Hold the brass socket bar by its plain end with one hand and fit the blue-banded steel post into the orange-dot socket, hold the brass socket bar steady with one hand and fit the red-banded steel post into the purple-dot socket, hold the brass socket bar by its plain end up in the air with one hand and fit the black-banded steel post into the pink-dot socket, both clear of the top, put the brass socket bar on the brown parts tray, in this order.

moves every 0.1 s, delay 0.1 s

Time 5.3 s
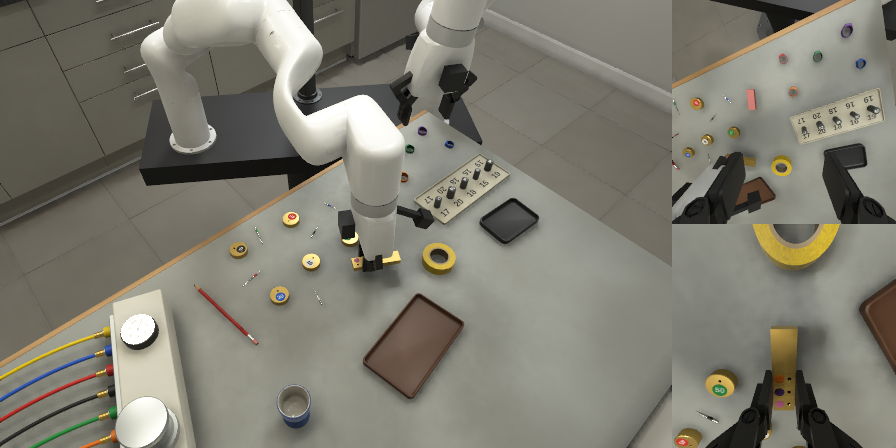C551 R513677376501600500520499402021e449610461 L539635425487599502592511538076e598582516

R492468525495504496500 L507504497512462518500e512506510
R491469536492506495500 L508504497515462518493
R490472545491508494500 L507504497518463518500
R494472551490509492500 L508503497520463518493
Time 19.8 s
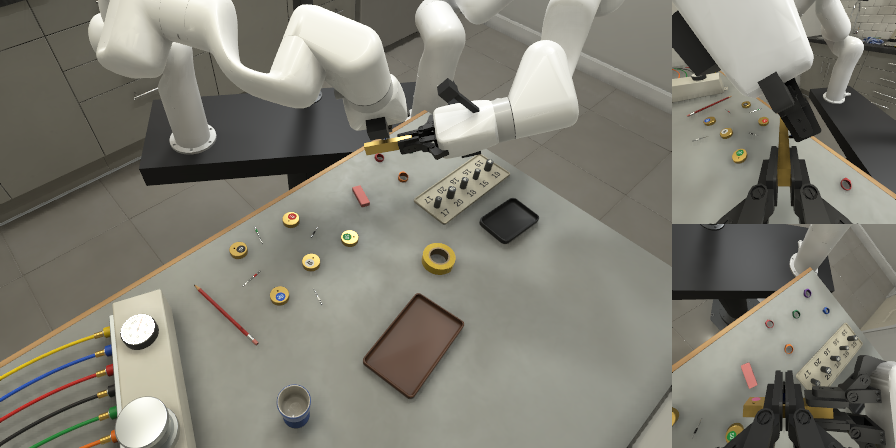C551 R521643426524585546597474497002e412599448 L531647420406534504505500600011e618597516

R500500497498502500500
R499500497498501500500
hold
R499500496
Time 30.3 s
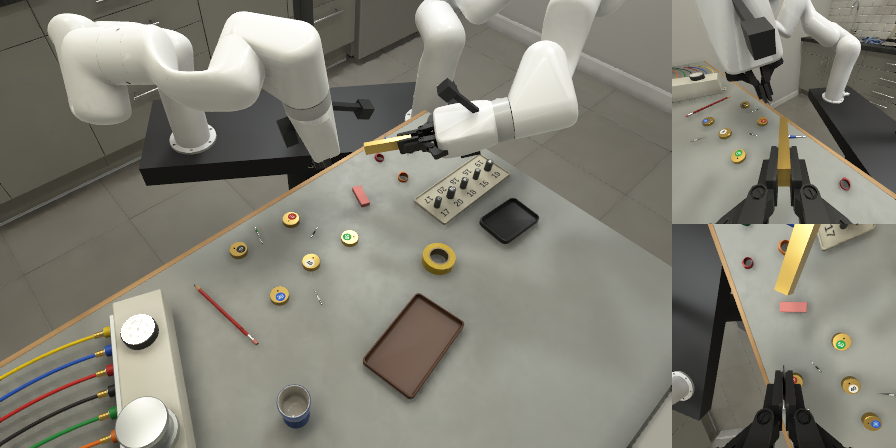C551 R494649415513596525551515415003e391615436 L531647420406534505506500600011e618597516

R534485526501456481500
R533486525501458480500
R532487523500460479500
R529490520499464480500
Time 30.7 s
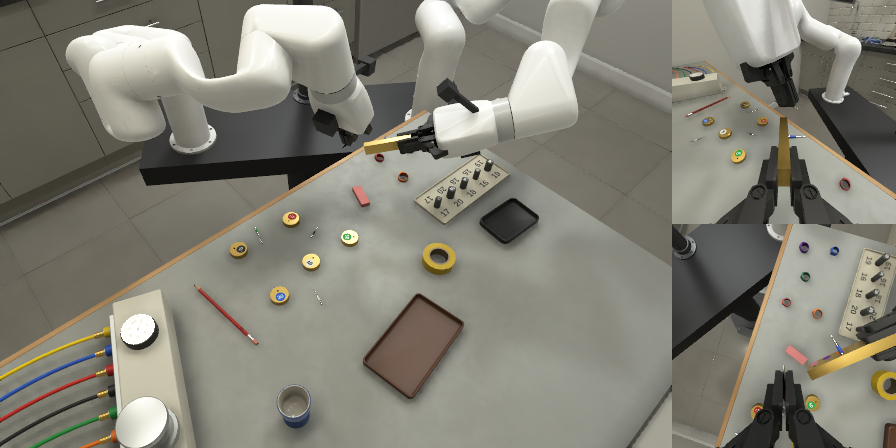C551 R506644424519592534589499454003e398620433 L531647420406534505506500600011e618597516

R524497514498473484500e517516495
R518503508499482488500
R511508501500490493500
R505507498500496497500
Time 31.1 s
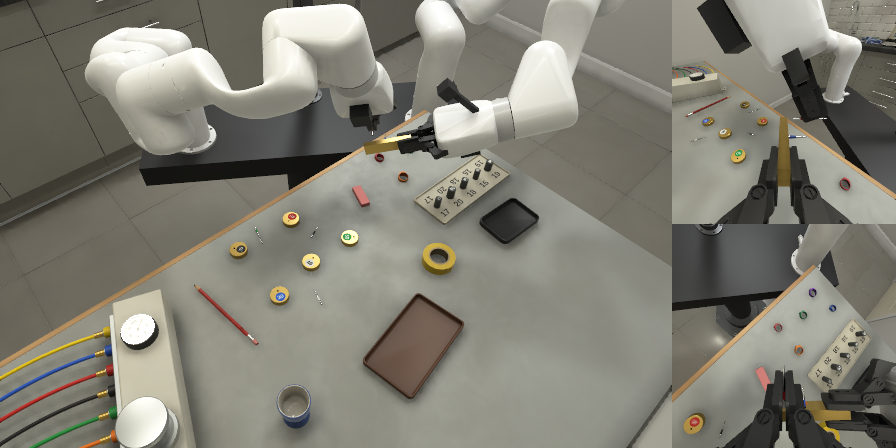C551 R516642430524588542597477492003e406626431 L531647420406534505506500600011e618597516

R503507498
hold
R500502499
hold
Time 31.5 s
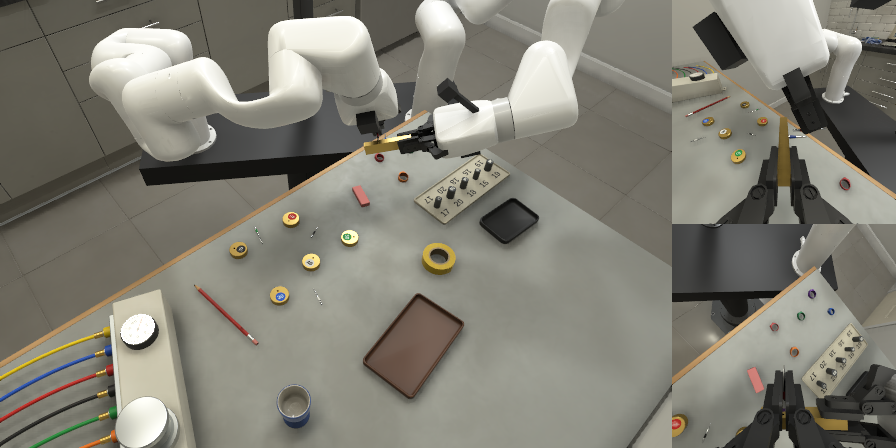C551 R517644430525587543597474496003e407627431 L531647420406534505506500600011e618597516

hold
hold
hold
R500500500499501500500
R499500500498502499500
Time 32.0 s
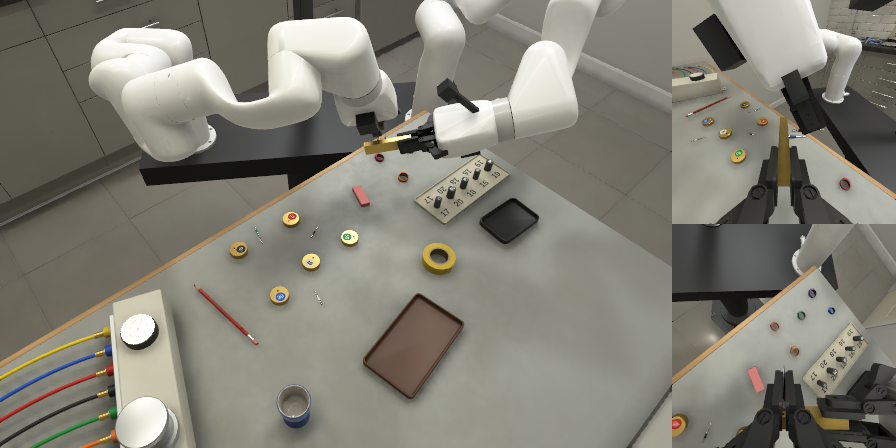C551 R517645429525587542597474495003e406627431 L531647420406534505506500600011e618597516

R499500500498502499500
R499500499
R500500498
R500500497
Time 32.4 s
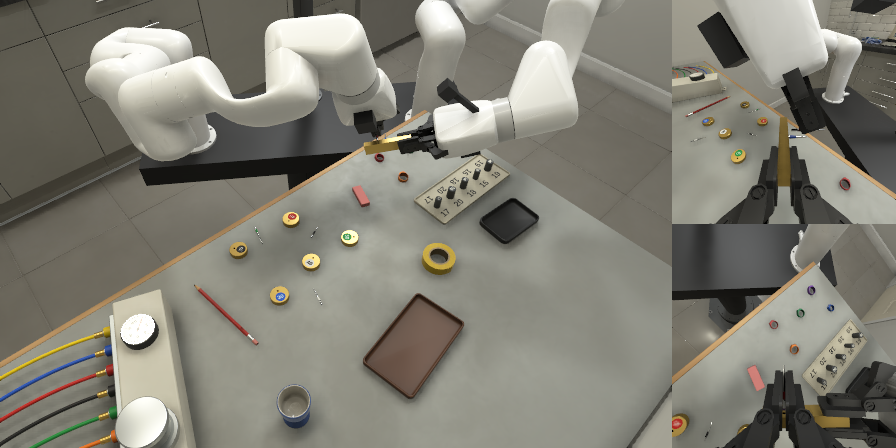C551 R517645429527588540596473494003e405627430 L531647420406534505506500600011e618597516

R500500496
R500500497
R500499496
R499500496500499500500
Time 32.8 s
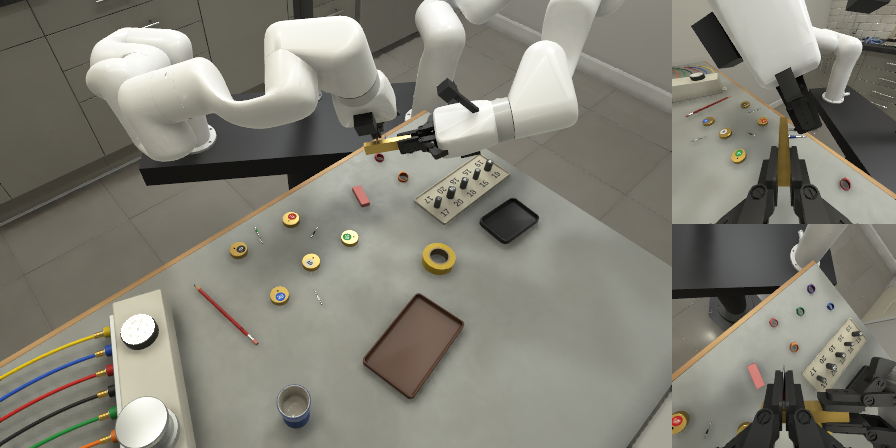C551 R517645428527588540596473494003e405627431 L531647420406534505505500600011e618597516

R499499496501499500500
R499499496
R500500496500501500500
R500500498498502501500
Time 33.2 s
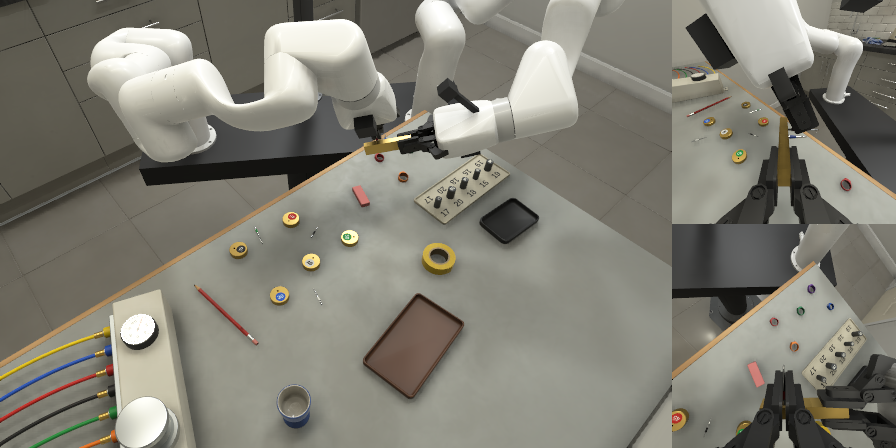C551 R517645427526587542596473495003e406627431 L531647420406534505505500600011e618598516

R500501498496501501500
R500501498496500500500
R499500497498499500500
R499500496501499500500
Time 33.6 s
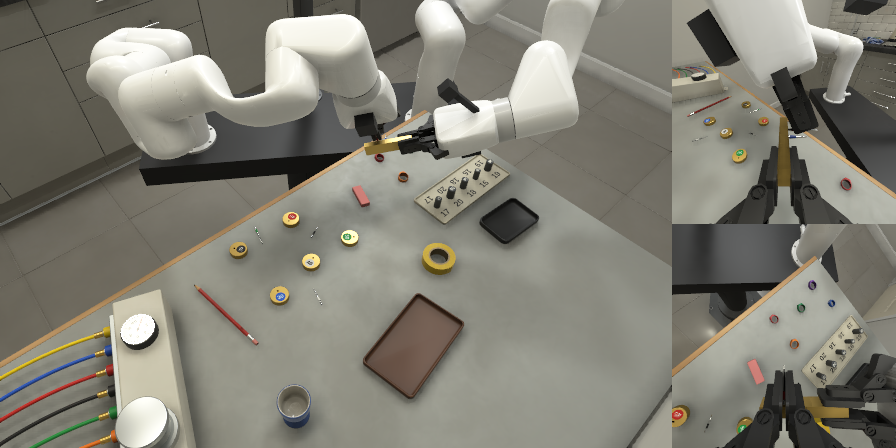C551 R517645426526588539596474496003e406626431 L531647420406534504505500600011e618597516

R499500496502500500500
R499500497502501500500
R500500498
R500500498499501500500
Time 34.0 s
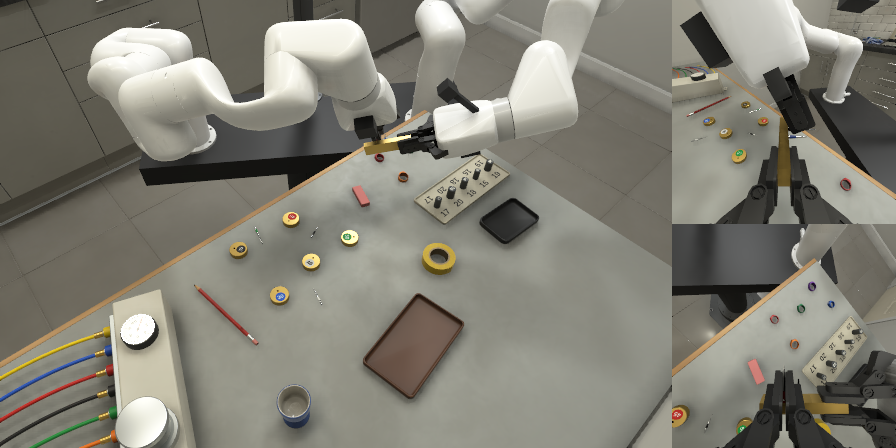C551 R517645426526587541596474495003e406627431 L531647420406534505505500600011e618597516

R500500497498501500500
hold
R499500497
R499500497500500500500
hold
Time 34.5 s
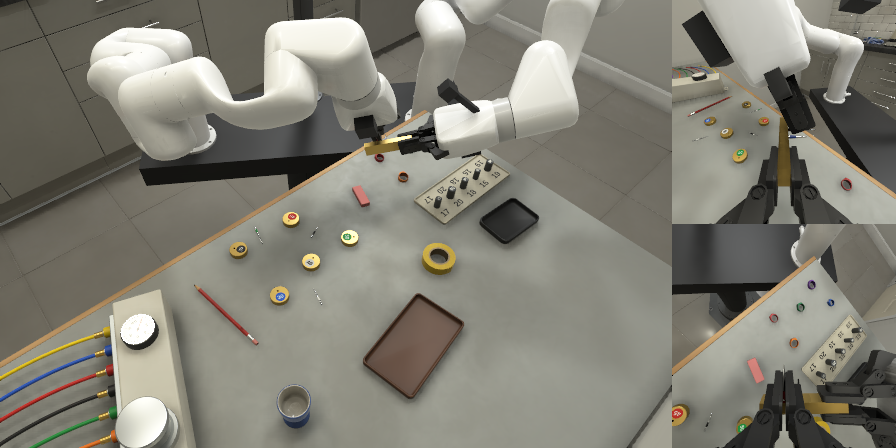C551 R517645425526588540596473495003e406627431 L531647420406534504505500600011e618597516

hold
hold
R499500499
R499500501500501500500
R500500502
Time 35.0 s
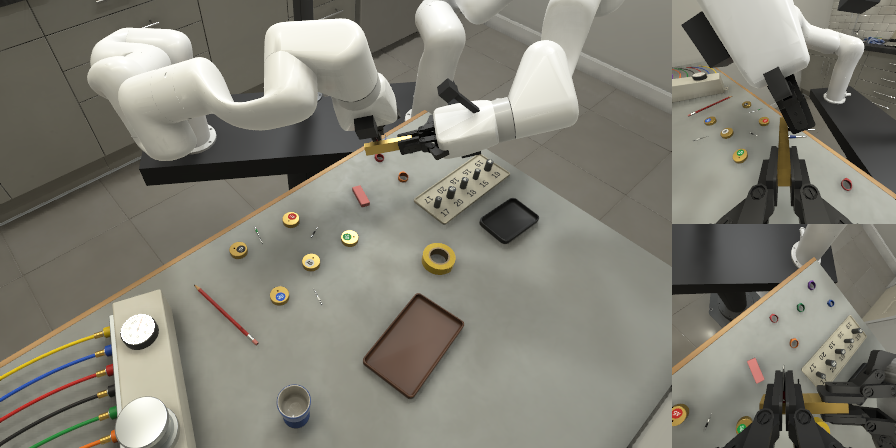C551 R517645425526588540596473495003e406627431 L531647420406534504504500600011e618597516

R500500503500501500500
hold
hold
R500500500501500500500
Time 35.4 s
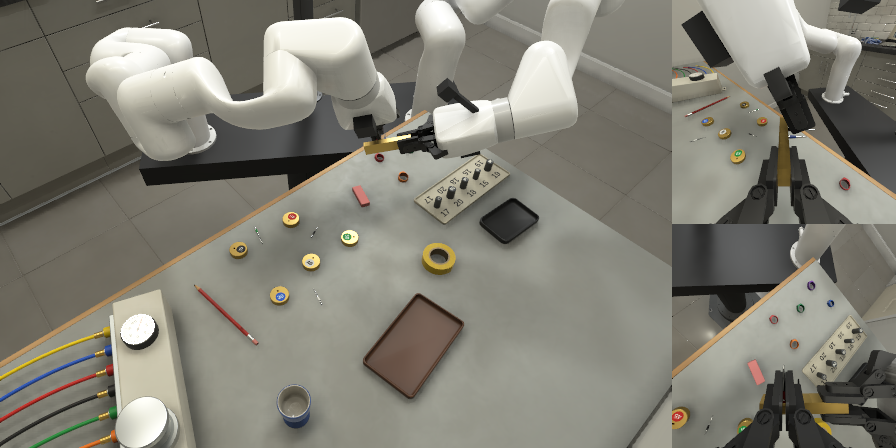C551 R517645426527588540596473494003e405627431 L531647420406534505506500600011e618597516

hold
hold
R500500500
R500500499499500500510
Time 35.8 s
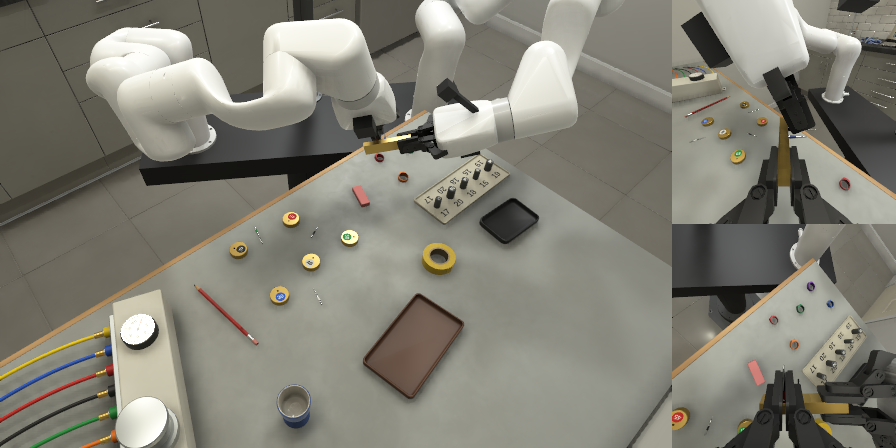C551 R517645426527587540596473494003e405627431 L531647420406534505506500600011e618597516

R500500499499500500503
hold
hold
hold
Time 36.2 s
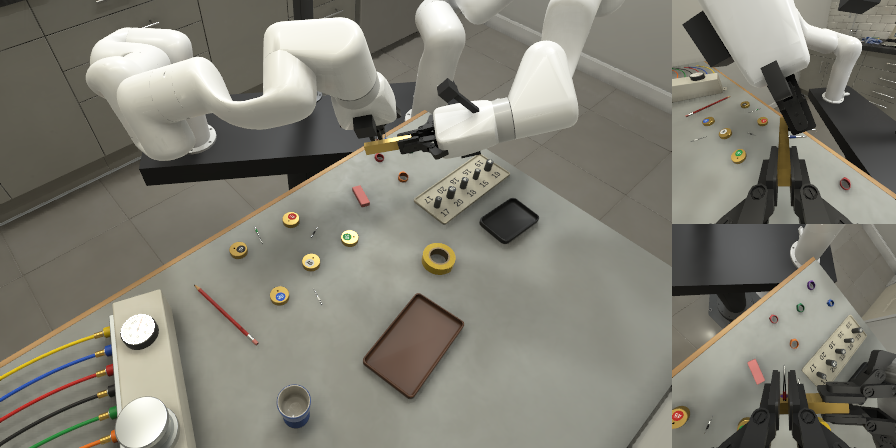C551 R517645426527588540596473494008e405627431 L531647420406534505505500600011e618597516

R499497499
R498494497
R495490494502501501500
R492490490504503502500
R485495483506505503500
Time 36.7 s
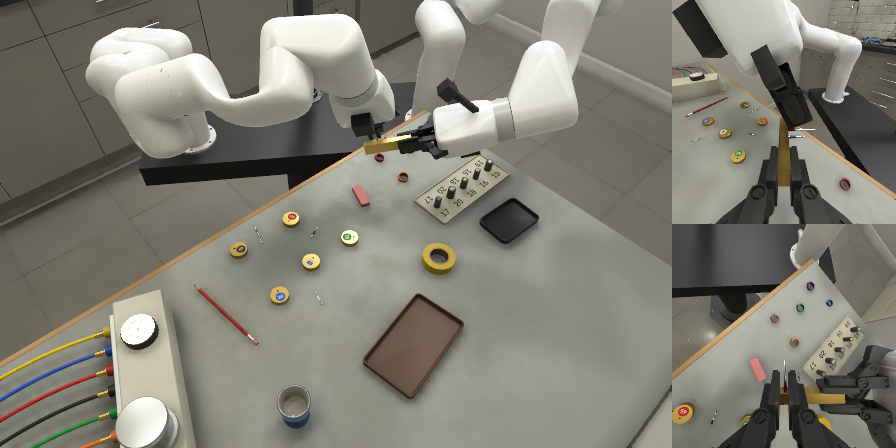C551 R515642424526587541596474493008e406626431 L531647420406534505506500600011e618597516

R478503478508507505500
R470515472511509506500e488512496
R466525469512510507500e484518494
R464533469511509506500
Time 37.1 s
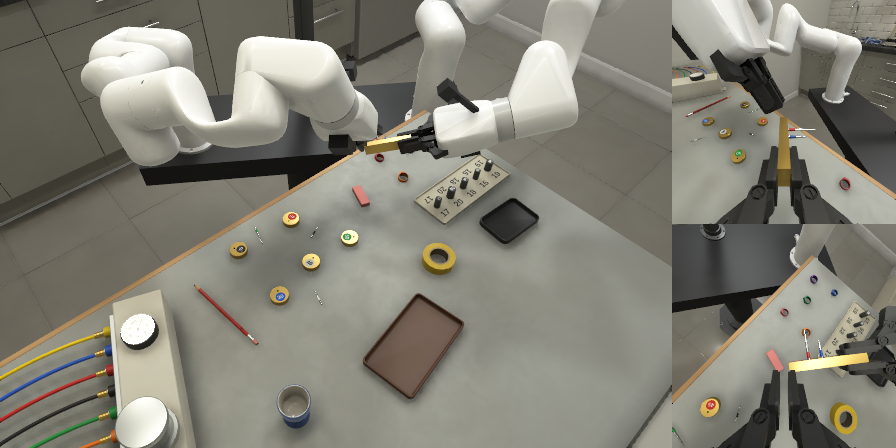C551 R506645415526584548596482480008e403627431 L531647420406534505505500600011e618597516

R466536471509508506500
R470541474508506506500
R474543477508506506500
R479542482507505505500
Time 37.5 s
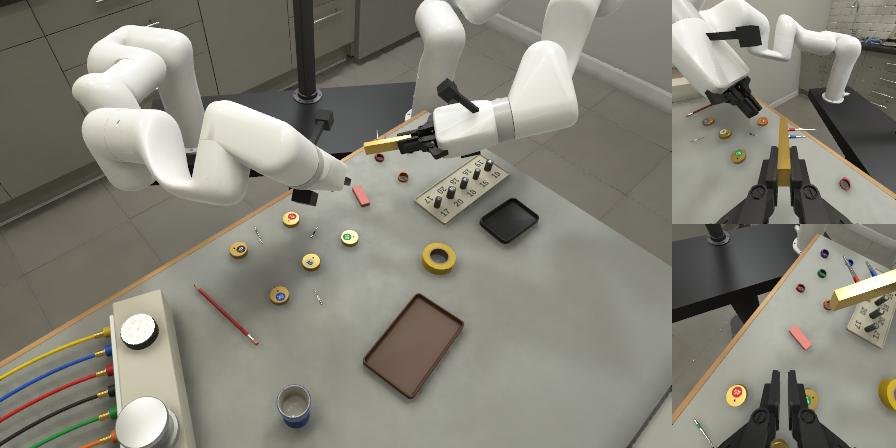C551 R493660404525579556595493468008e396634429 L531647420406534505506500600011e618597516

R485537487505504503500
R493530494502502502500
R496525497
R499518499
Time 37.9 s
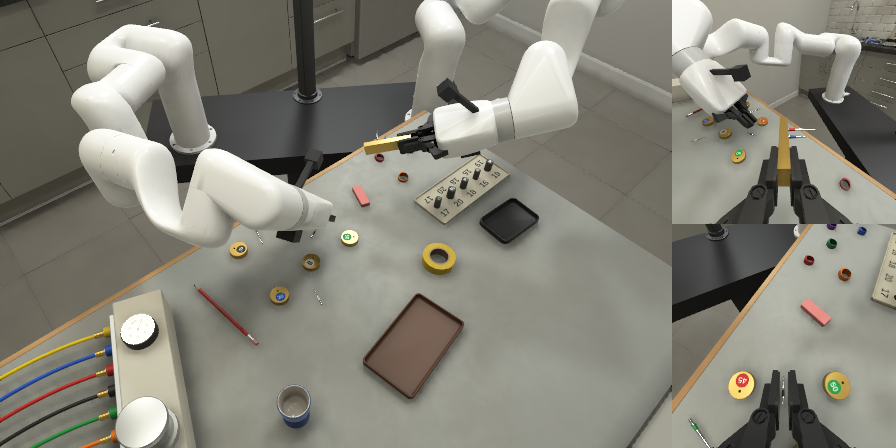C551 R487674399524576560593499463008e393641428 L531647420406534505506500600011e618597516

R499513500
R500507499500500500500
R500503499
hold
